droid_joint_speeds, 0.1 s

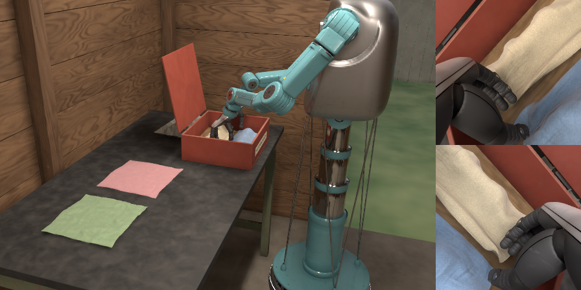R joints 26 9 -40 73 10 -67 33, 464 -105 882, -24 -2 -97, 97 7 -24, 32, tips 15 24 124, 21 70 125, 4 70 125. L joints 35 17 -61 74 20 -64 49, 455 99 881, -24 2 -97, -97 6 24, 33, tips 15 -23 125, 21 -71 125, 4 -71 125. Torso joints 500. Base. Camera -45 1777 1618, 28 -88 -39, -95 -31 1

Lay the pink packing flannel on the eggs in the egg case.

[0.02, -0.04, -0.01, -0.04, -0.02, 0.00, 0.01, 0.67, 0.000, 0.000, 0.000, 0.000, 0.000, 0.000, 0.000, 0.000, 0.000, 0.00, 0.00, 0.00, 0.00, 0.00, 0.00, 0.00, 0.66, 0.000, 0.000, 0.000, 0.000, 0.000, 0.000, 0.000, 0.000, 0.000, 0.000, 0.000, 0.000, 0.00]
